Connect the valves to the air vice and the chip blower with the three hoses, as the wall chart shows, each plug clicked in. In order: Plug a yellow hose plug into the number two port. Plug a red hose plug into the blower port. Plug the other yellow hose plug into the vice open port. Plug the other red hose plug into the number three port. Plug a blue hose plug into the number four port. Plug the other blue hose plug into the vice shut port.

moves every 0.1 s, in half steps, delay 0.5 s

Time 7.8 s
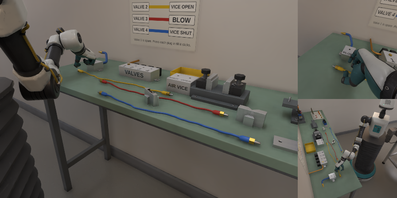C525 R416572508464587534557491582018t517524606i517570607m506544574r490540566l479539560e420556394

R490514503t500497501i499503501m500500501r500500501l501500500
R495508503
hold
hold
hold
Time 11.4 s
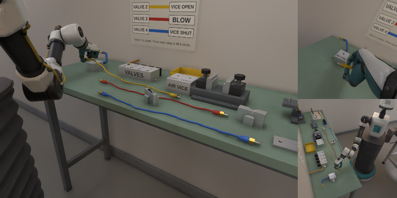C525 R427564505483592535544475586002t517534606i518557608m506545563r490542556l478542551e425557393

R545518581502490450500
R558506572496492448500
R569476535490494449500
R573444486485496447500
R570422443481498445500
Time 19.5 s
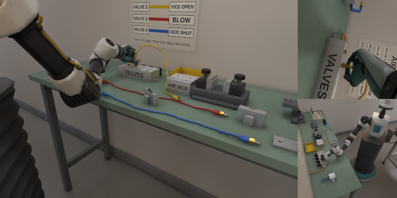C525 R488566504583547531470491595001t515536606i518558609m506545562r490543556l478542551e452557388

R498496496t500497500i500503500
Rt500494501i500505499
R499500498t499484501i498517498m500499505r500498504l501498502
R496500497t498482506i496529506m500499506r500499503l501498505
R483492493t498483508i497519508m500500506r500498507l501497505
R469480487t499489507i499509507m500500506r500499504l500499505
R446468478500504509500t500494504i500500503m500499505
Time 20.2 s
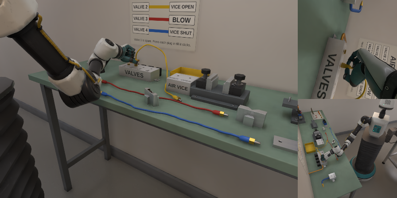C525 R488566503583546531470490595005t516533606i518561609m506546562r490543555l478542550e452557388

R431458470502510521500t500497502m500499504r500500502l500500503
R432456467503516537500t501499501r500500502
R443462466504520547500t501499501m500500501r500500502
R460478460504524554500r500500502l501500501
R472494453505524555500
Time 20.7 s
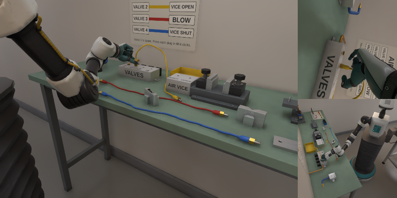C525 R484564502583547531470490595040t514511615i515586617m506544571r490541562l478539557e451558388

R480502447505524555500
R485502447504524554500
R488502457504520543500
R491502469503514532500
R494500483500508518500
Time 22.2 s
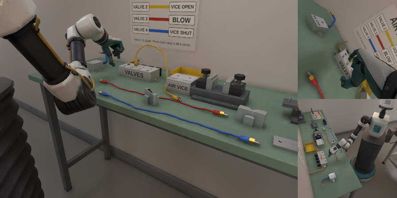C525 R465560482533593515518478596041t515509617i515585617m506544574r490541565l479539559e450561383

R471520465504522552500t500502500i500499500m500500501r500500501l500501500
R472534476505522551500t501502500i500503501m500500501l500500501
R479538488504518543500t501500501i499506502
R486532498503514532500
R490518503
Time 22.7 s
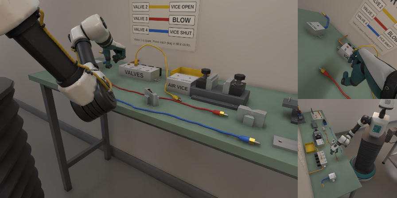C525 R463563471500599517540485591020t516521607i517568607m506544574r490541565l479539559e466559373

R494506501501502506500
hold
hold
hold
hold
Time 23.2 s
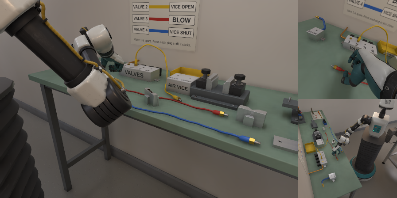C525 R457571467468592523557499582018t517524607i517570608m506544574r490541566l479539560e477556362

R498498501
hold
R498498501
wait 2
R489512505t500501499
R481530512t500505498i500496498m500500499r500500499l500500499
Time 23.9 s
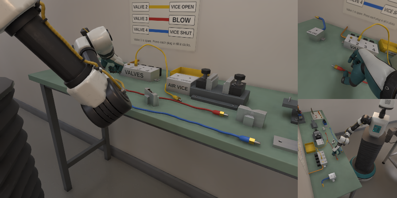C525 R457571467467592523557500582018t517524607i517570608m506544574r490541566l479539560e477556362

R478540513t500502500i500497500m499500500
R479540512t501506498i501495498m500500499
R483534511t500499501i500501501m500500501
R486526507t501504499i501495499m500500499r500500499l500500499
R491518504t500498501i500501501m500500501r500500501l500500501
R494510501
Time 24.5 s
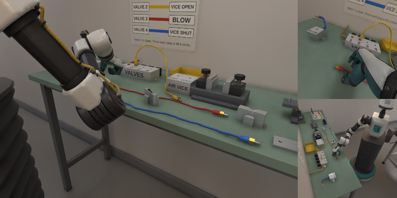C525 R455575468467592523557500582016t517526606i517569607m506544574r490540566l479539560e472559362

R496504500i499503501r500500501
R497500499
hold
hold
hold
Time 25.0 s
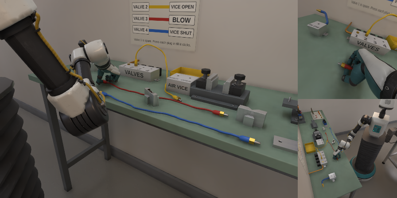C525 R451583471467592523557500582009t518530606i518564607m506544573r490540565l478539559e462564363

Rt500501500i500499500
Rt500505500i501495500
hold
Ri501495500
Ri500495500
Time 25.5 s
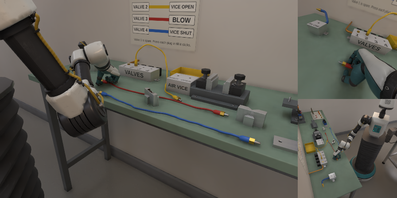C525 R451584471467592523557500582013t517527606i517567608m506544574r490540566l478539560e461564363

Rt500501500i500495500
Rt500502500i500495500
Rt500499500i500499500
Rt501504497i501495496m500500498r500500498l501500498
Rt501510495i502490494m500500497r500500497l501500497
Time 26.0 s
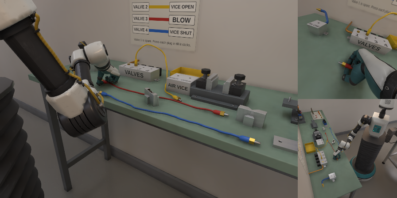C525 R451584471467592523557500582006t518532606i518562608m506544574r490540566l478539560e461564363

Rt501513493i502488492m500500497r500500497
Ri502489494m500500497r500500497l501500497
Rt501513494i502488494m500500497r500500497
Rm500500497r500500497l500500498
Rm500500497r500500497l500500498
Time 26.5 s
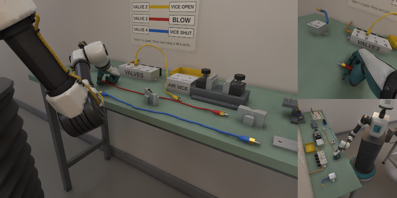C525 R451584471467592523557500582004t518532606i518558608m506544574r490540566l479539560e461564363

Rt502513493m500500497l500500498
Rm500500497r500501497l500501498
hold
Rm500500497l500501498
R499492498t503516491i501485491m500501498r499501499
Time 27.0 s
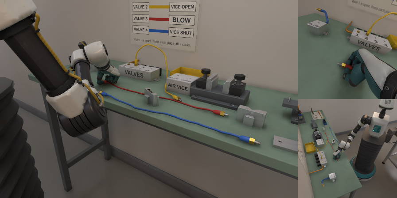C525 R451584471467592523557500582001t517534606i520557607m506544569r490540561l479539555e461564363

R502478499t503519488i501482488l500501499
R509460500501498497500t504520488m500501499r499501499
R523434511502494486500t503521487i504481487r500501499l500501499
R536418527502488472500
R546422551502482459500
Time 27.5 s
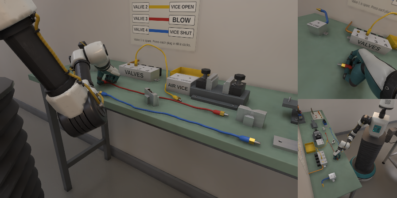C525 R451584471467592523557500582001t517534606i521557608m506544565r490541557l479540552e461564363

R546438569501480453500
R529444580502478450500
R506444584503478447500
R487446582503478447500
R475446580504478449500
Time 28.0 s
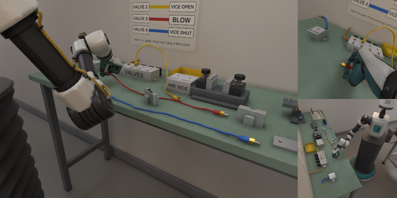C525 R456573474475594523553494585001t518535606i519557608m506545563r490542556l478542551e466561368

R466448575504478449500
R460450572504478449500
R455450571503478447500
R452452569505478448500
R444454566505478448500
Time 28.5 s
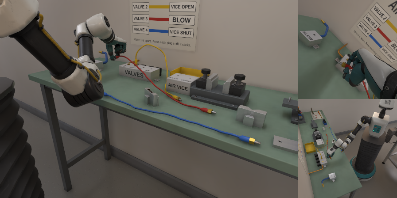C525 R464559494513597522528475593001t518535606i519557608m506545563r490542556l478542551e452556390

R436458559504478449500
R424458554504478449500
R416468546505478451500
R408490539503478452500
R411514531503478452500
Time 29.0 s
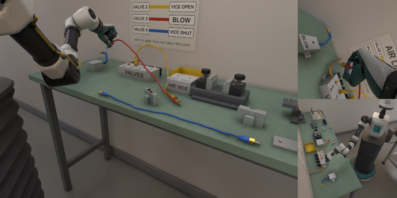C525 R455546514549582530496468595001t518535606i519557608m506545563r490542556l478542551e432548405

R436538520503482461500
R471546510503486474500
R495532503501492488500
hold
hold
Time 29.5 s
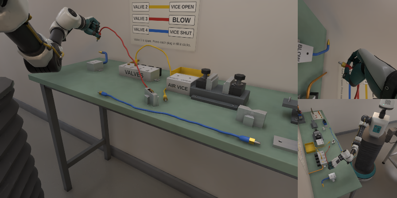C525 R437537528573553543465475590001t518535606i519557608m506545563r490542556l478542551e417539411

hold
hold
hold
R500496496
R501496493
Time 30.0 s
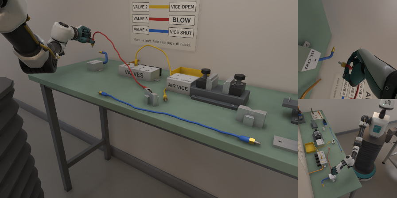C525 R429545532578537551452483586001t518535606i519557608m506545563r490542556l478542551e414540410

hold
R498494496
hold
hold
hold
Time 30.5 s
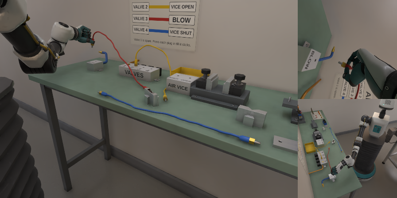C525 R429545532577537551452483586001t518535606i519557608m506545563r490542556l478542551e415540410

R502516499495498494500
R505540502490496489500
R506556504484492486500t503520488i504480486r500501500
R506560504484492486500
R504552503487494488500
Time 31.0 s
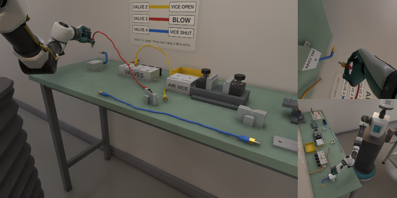C525 R429545532577537551452483586001t518535606i519557608m506545563r490542556l478542551e415541410

R502540499493496495500
R499522498
R500512496
R498504496
hold
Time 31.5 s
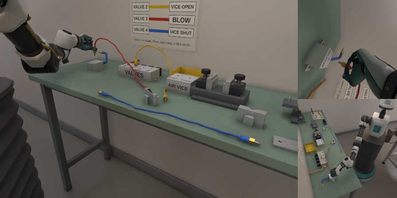C525 R431557533579535551447497585001t518535606i519557608m506545563r490543556l478542551e416540410

R499496498
hold
hold
R498498496
R500500496
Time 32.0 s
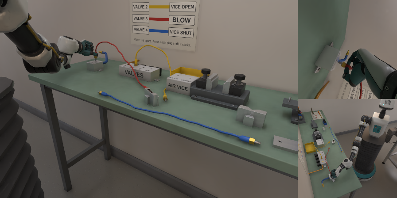C525 R431563533578535551446499584001t518535606i519557608m506545563r490543556l478542551e417540411

R500504496
R498504496
R498504496
R498502496
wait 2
R494498496496500497500t503521487i505479485
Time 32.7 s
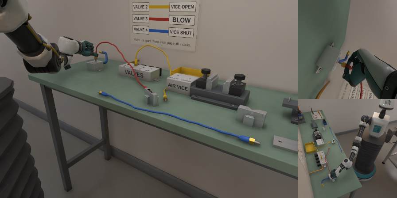C525 R431564533578535551446499584001t518535606i519557608m506545563r490543556l478542551e418540411

R490498494495500498500t503522486i505478484
R492500493490500507500
R496502496487500515500
R496506496487500520500
R495508494490500521500
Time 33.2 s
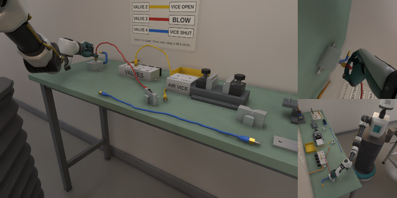C525 R431564533578535551446499584001t518535606i519557608m506545563r490543556l478542551e418540411

R497510490503500514500
R499514489515500508500
R501522488519500506500
R500526491515500508500
R500536491507500505500
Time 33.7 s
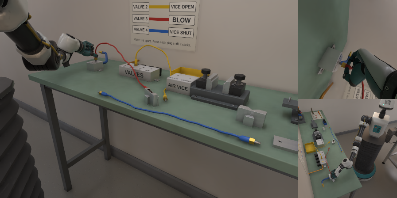C525 R430565533575545548446502584001t518535606i518557608m506545563r490543556l478542551e416538412

R500544491
R501548493
R501550493
R504542494
R503538492
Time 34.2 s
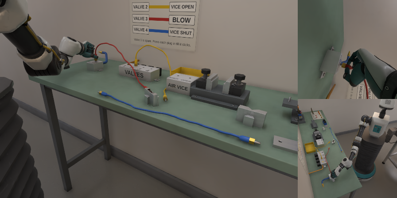C525 R430566532571546553446487583001t516535606i518558608m506545563r490543556l478542551e419542409

R504524494492500497500
R502508495488500495500
R503498496488502495500
R501490497490502494500
R500488496
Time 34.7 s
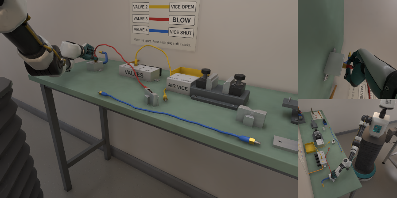C525 R430569532571545555446485583001t513536605i518558608m506545563r490543556l478542551e420542410

R500488496t505522485
hold
hold
R500492496t502512493i503487493
R500494496t500499500i500499500
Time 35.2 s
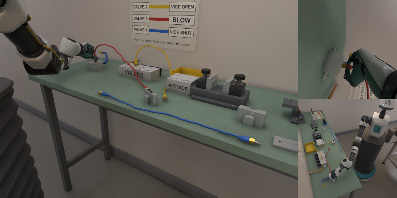C525 R430568532572547551446492584001t516535606i518558608m506545563r490543556l478542551e418541410

R500496496t500498500i500502500
Rt500496501i500504500
Rt500490500i499510499m500499503r500499502l500499501
R498496496t498480504i497523501m500499507r500500504l501498505
R487488488t497479510i497523507m500498507r500499505l500499504
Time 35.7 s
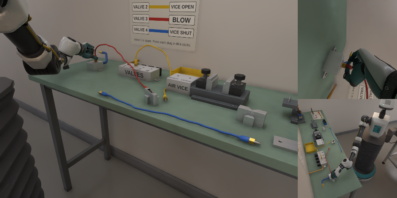C525 R430568532573547550446493584001t516535606i518558608m506545563r490543556l478542551e417541410

R471478478i499513507m500500506r500499503l501498504
R450458458501504502500i500505507m500500505r500497504l500499504
R441442440500512504500l501499504
R478432428497522508500t500499501r500499503l500501503
R529430423497532513500t502499500r500500502l500500502
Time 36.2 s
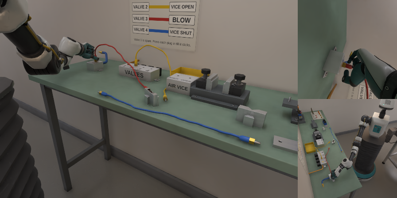C525 R430568532573547550446493584019t516523608i517571609m506544566r490542558l478540552e418541410

R568438421498538514500r500500502l500500501
R585446415498542514500t501500500
R587452410498540514500
R578454405498538514500
R558464415498530510500
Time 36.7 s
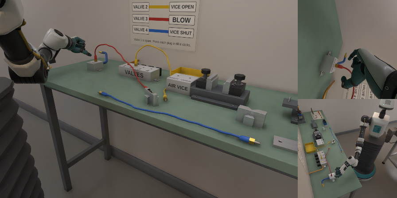C525 R421558521575549545453492588041t513509617i515586618m506543574r490540564l479539559e409547402

R539476434498522505500
R519486462499514503500
hold
hold
R499496498
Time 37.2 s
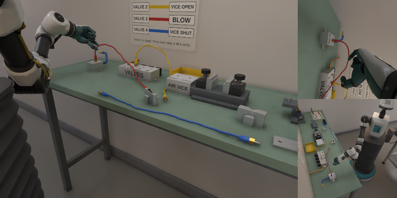C525 R441545498577560519485488598041t515509617i515586618m506543574r490540566l478539560e412553396

hold
B501501497
B503504487
B506509472
B509514459
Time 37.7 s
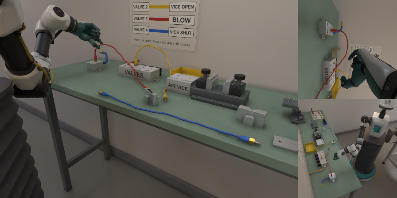C525 R446542489577563511495489599041t515509617i515586618m506543574r490540566l478539560e414555394

B512518447
B514520438
B515522431
B516522429
B517522429
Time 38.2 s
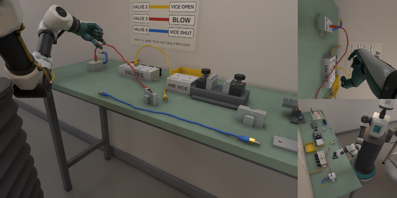C525 R451542487577563507500489599041t515509617i515586618m506543574r490540566l478539560e414555394

B516521432
B514520438
B511517447
B509513460
B506509473
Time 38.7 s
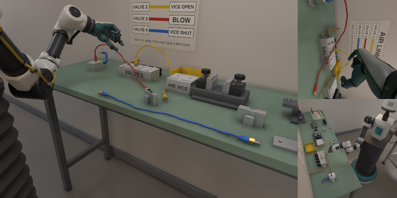C525 R473542474577563489523489597041t515509617i515586618m506543574r490540566l478539560e416555392

B503504487
hold
hold
hold
hold
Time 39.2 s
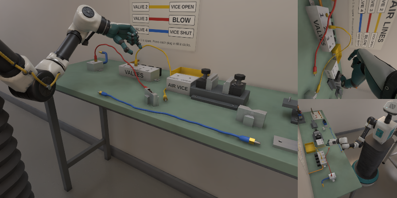C525 R491542458573563473543489589041t515509617i515586618m506543574r490540566l478539560e417555390

R507504501500506500500t500501498i500497496
R522514500501516502500t501512489i501488489
R544526494503530505500
R556534483504542507500t501510492i501491494
R559536471504548507500t501504499i500497499
